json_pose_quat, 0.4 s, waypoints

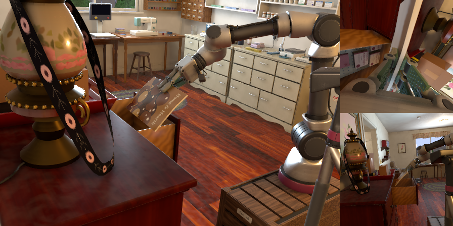R 585 405 1221, 15 79 -60, 1 60 80, 7. Camera -382 1047 1579, 76 -53 -36, -55 -83 6
{"arm": {"position": [0.585, 0.405, 1.221], "rotation": [0.063, 0.039, 0.894, 0.443], "gripper": 0.007}}

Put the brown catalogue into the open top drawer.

{"arm": {"position": [0.731, 0.405, 1.200], "rotation": [0.047, 0.029, 0.902, 0.428], "gripper": 0.001}}
